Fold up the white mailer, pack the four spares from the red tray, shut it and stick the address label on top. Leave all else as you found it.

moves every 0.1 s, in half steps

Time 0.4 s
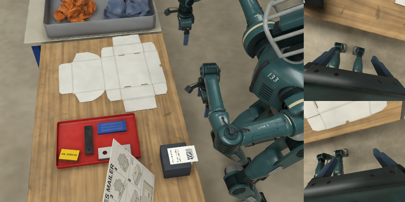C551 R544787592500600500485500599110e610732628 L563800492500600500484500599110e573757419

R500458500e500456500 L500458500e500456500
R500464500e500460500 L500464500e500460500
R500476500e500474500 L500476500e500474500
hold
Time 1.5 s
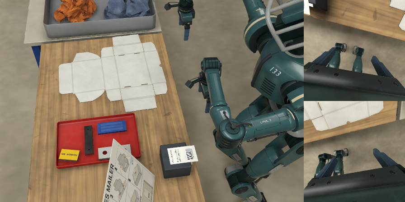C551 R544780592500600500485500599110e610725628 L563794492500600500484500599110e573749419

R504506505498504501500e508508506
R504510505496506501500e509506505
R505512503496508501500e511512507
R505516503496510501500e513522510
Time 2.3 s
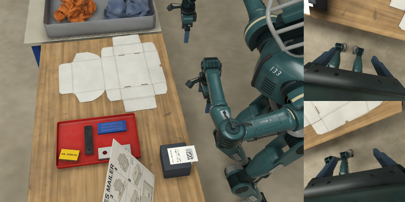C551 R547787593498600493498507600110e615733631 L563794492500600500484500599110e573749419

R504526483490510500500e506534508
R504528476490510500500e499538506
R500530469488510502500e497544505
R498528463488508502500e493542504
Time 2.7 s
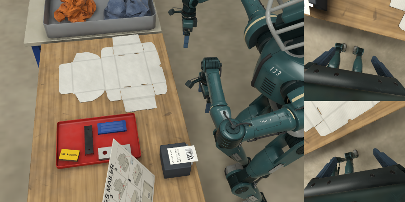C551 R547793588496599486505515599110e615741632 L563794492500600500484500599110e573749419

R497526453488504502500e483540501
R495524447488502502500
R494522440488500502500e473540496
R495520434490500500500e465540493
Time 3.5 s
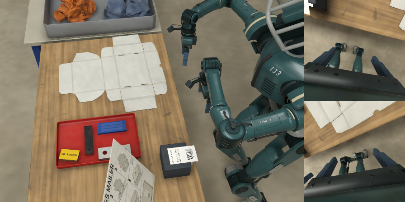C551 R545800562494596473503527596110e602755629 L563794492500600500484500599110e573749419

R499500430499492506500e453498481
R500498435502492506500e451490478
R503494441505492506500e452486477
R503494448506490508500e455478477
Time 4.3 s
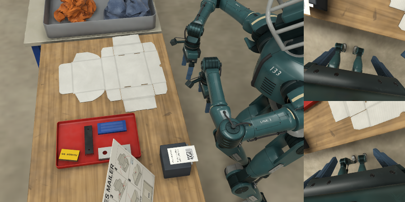C551 R546798539487597480489518598110e584747619 L563794492500600500484500599110e573749419

R503496482510496509500e476460478
R503494487510496509500e482462481
R499494493511498507500e484462484
R500496497511498507500e488466486
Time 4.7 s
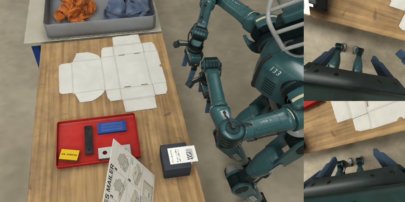C551 R547797537481597488485510598110e580739615 L563794492500600500484500599110e573749419

R499494498509498508500e491468486
R498496501509500508500e494470489
R498496504508500506500
R498498504505500503500e498480491
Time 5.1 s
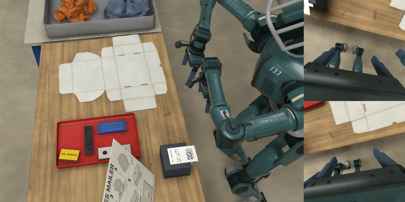C551 R546796537476597494484502599110e578733613 L563794492500600500484500599110e573749419

R500498503504500502500e499482493
Re499488496
R500498500501500502500
hold
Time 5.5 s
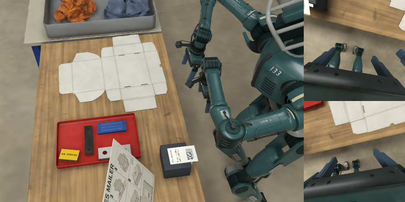C551 R546796537474597496484500599110e578730612 L563794492500600500484500599110e573749419

hold
hold
B500499500
B501497500
B502493500
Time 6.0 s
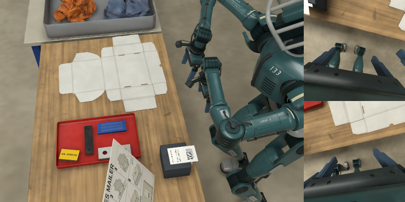C551 R546796538474597496484500599110e578730612 L562794493500600500484500599110e573749419

B504490501
B505486501
B506483501
B507480501
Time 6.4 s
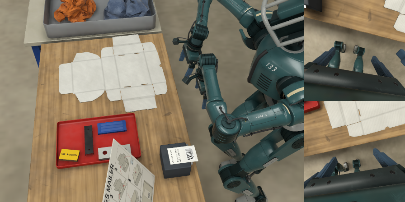C551 R543796544474597496484500599110e575730617 L559794499500600500484500599110e570749424

B508477501
B509475501
B510472502
B511469502
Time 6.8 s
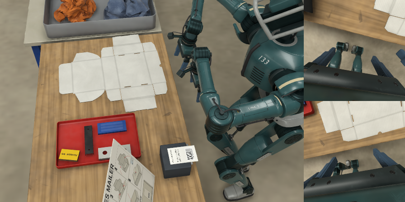C551 R537796553474597496484500599110e569730627 L554794508500600500484500599110e565749434

B511467502
B512465502
B513463502
B513462502
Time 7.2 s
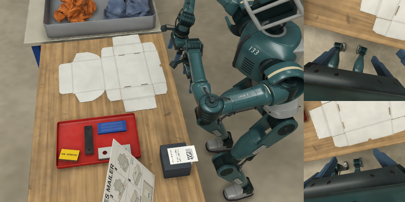C551 R529796567474597496483500599110e561730640 L546794522500600500483500599110e559749447

B513462502
B514461502
B514460502
B514460502
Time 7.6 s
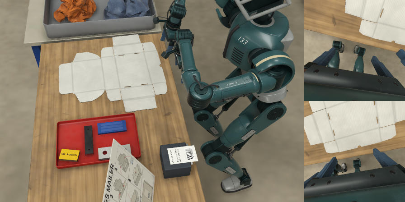C551 R520796582474597495483500598110e552730655 L538794537500600500482500598110e551749462

B514459502
B514459502
B514461502
B514461502
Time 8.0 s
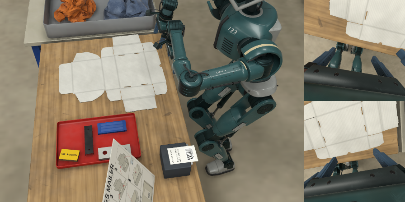C551 R511796597474597495482500598110e543730670 L529794552500600500482500598110e542749477

B513463502
B512464502
B512466502
B511468502
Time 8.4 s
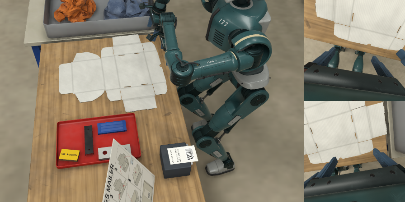C551 R503796610474597495481500598110e534730684 L521794565500600500481500598110e535749491

B510471502
B509473502
B509476501
B508478501
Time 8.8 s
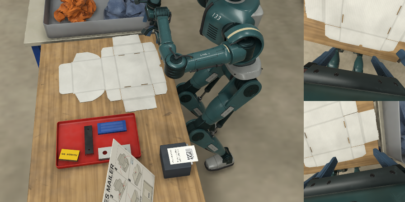C551 R497796620474597495481500598110e527730694 L515794575500600500481500598110e529749501

B506481501
B505484501
B504488501
B503492500
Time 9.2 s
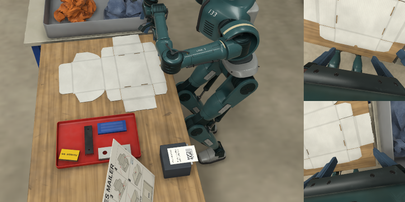C551 R494796625475597495481500598110e523730700 L512794581500600500481500598110e526749507

B502495500
hold
hold
hold
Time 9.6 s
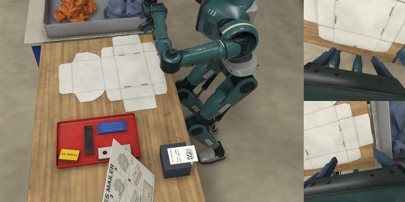C551 R493796626474597495481500598110e523730701 L512794581500600500481500598110e525749508

R527528473502496493460 L463528481
R552556447504494486460 L427556465497500500500
R562568433506492482460 L406572453496500498500
R562566433504492483460 L406568456496500498500
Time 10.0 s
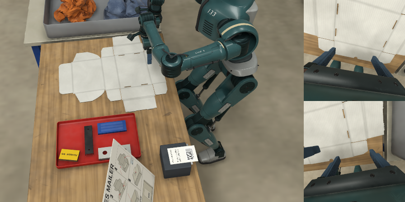C551 R504807615484599497476499597085e514731692 L497805574501600498480502598110e526753506

R564566434503492482460e444520414 L407568457496500501500
R563566435503492482460e450526412 L409568456496502501500
R563566435503492482460e456536409 L409568456
R560562440504492483467 L414562459497500500500
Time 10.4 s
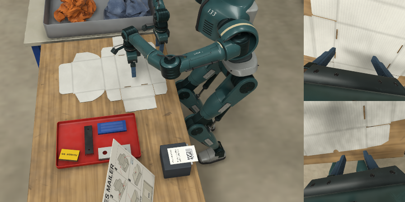C551 R517821601497600499471500596049e503737673 L478819565502600496481504598110e525759509

R539538462 L445542475
R514512486 L480516491
hold
R500500500499500498500 L500498500500500503500
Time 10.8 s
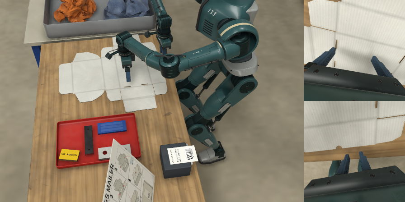C551 R521824598500600500469500595030e500741665 L473823563502600495481505598110e525761512

hold
hold
hold
hold
R498520501 L498522501
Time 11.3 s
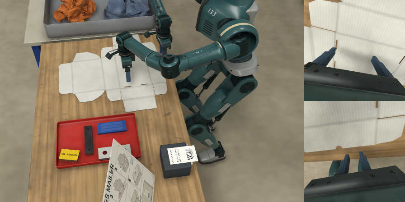C551 R521824598500600500469500595030e501741665 L473823563501600495481505598110e525760512

R498538501 L501540502
R500536500 L501542502
R500524500 L503530500
R500518500 L503520500
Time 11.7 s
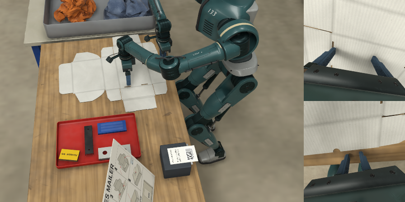C551 R521831598500600500469500595030e500745664 L473829563500600496481504598110e525764513

R498518501 L504526499
L504526499
R497508500
hold
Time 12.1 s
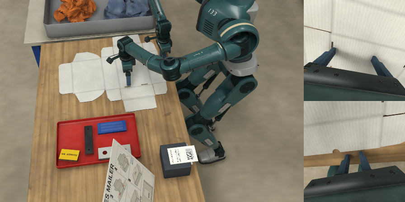C551 R521832598500600500469500595030e500746664 L473829563499600498481502598109e526764512

hold
R494504499 L507524499
R492502499 L508524501
R485502497
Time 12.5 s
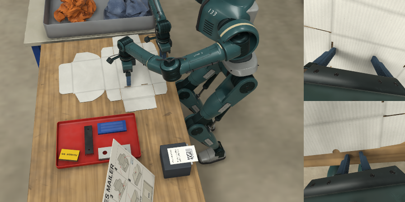C551 R520832598500600500469500595030e500746664 L473829563499600498480501598109e526764511

R476502496
hold
R486502499
hold
hold
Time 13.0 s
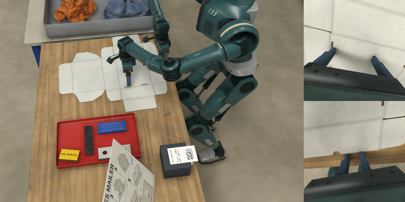C551 R519832598501600501470500595029e500746664 L473829563499600498480501598109e526764511

R487496497511506507500
R487492497523514509500e491484442
R488492495523522515500e491482440
R486494493512524521500e496484451
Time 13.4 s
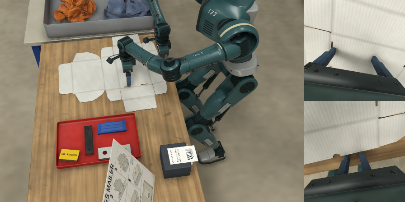C551 R519831598497599513479487597030e499745656 L473829563499600499480501598109e526765511

R487494497504518530500
R485494497498508538500
R485492497493502542500
R485490497492500540500
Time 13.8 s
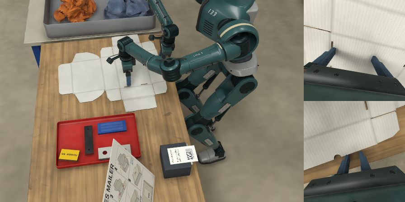C551 R518830597476596513489484598029e498742649 L473829563499600499480501598110e526765511

R483488496490500542500
R482484497490500542500
R479476494488500539500
R474470493487498534500
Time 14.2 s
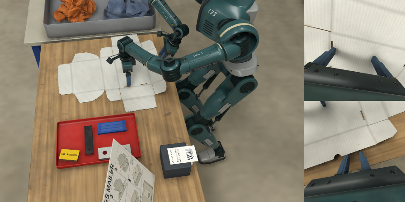C551 R517827597452587507492488599029e499742642 L473829563499600499480501598110e526765511

R468470493486494527500e502476496
R462472492487488516471
R459478495487486506500
R459482498483486501500
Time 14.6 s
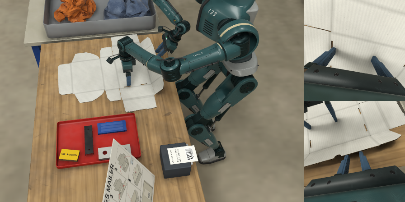C551 R512822596442582495485496599030e499737645 L473829563499600499479501598110e526765511

R459484500482486500500
R456484500482484497500
R445482496481484490500
R430482493479484481500e530490618
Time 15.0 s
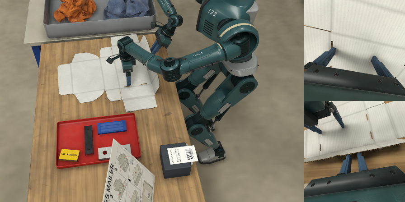C551 R504818595448582478474510596015e501732663 L473829563499600499479501598110e526765511

R434494490481488480500e526504598
R450506492483490480500e521516566
R462514492488492479500e514522545
R465518495489492478500
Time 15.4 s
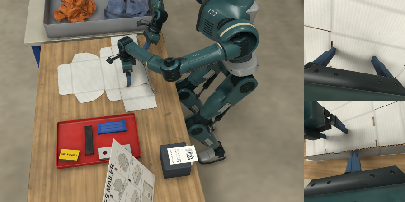C551 R494819594463586464469525592000e506734679 L473829563499600499480501598110e526764511

R466528497490494475500e506518516
R469536497491496474500e500524510
R479538499495498475500e497532503
R486536502501500479500e495530497
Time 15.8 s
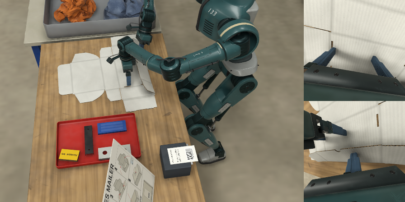C551 R489823592480588457470536588000e507738682 L473829563498600499479501598110e526764511

R490534500504502486500e494530492
Re494518492
hold
hold
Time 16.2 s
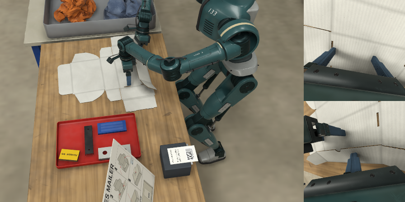C551 R488824592484589458472537589000e506740682 L473829563498600498479501598110e526764511

hold
hold
hold
R498522504
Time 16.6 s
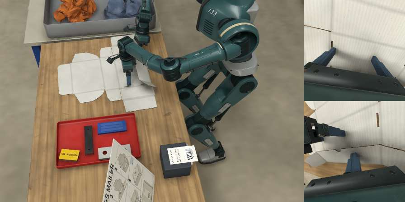C551 R487824592484589458472537589000e506740681 L473829563498600499479501598110e526764511

hold
hold
hold
hold
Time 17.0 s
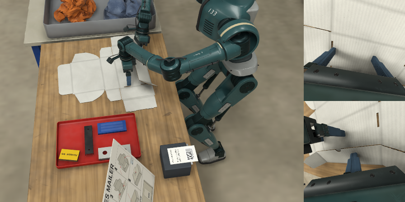C551 R487825592484589458472537589000e506740681 L473829563499600499479501598110e526764511

hold
hold
hold
hold
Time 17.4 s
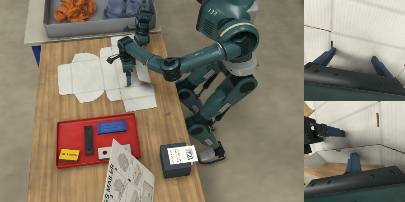C551 R487825592484589458472537589000e506740681 L473829563499600499479501598110e526764511

hold
R509486511500498510500
R514460514498496523500
R499482508499498514500
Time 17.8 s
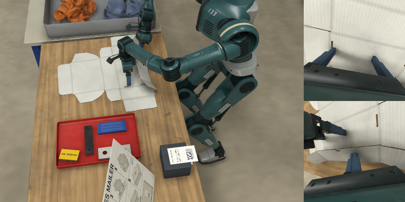C551 R489821593478587457468535588000e508740685 L473829563499600499479501598110e526764511

R480520498501500494500
R478544495503500482500
R489542499505500481500
R496534501
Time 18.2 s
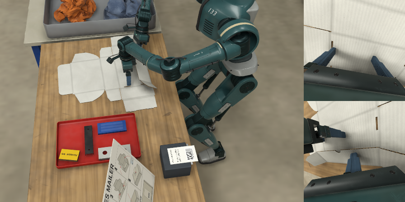C551 R486824593483589457470537588000e507740683 L473829563498600498479501598110e526764511

hold
R498528501503500495500
hold
hold
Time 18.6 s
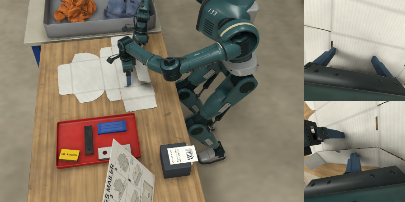C551 R486825593485589457471537588000e506740682 L473829563498600499479501598110e526764511

hold
hold
hold
R504518502
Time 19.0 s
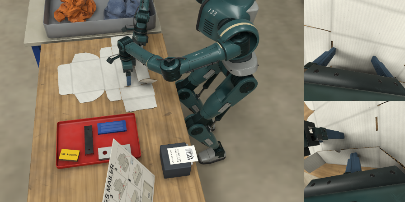C551 R485825593485589458471537588000e506741682 L473829563499600499479501598110e526764511

hold
hold
hold
hold
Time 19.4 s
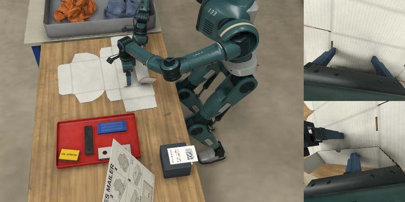C551 R485826593485589458471537588000e506741681 L473829563499600499479501598110e526764511

hold
hold
hold
hold
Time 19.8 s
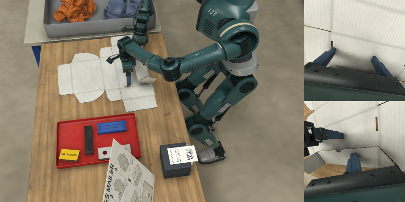C551 R485826593485589458471537588000e506741681 L473829563499600499479501598110e526764511

R512472521512502495500e507464502
R515430540520504493540
R492410553529506491540
R465420561531504487540
